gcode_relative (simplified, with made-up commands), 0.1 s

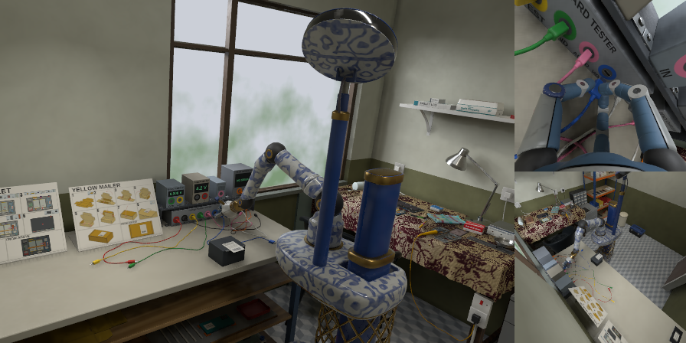R 741 65 44, 84 4 -55, 20 -95 24, 9, tips 0 -17 145, 5 2 140, -10 12 144. Base. Camera -876 1141 818, 75 -61 -26, -61 -79 9

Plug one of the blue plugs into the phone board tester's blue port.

G91 G1 X2.4 Y0.3 Z0.2 A0.0 B0.3 C-0.3 S0.0
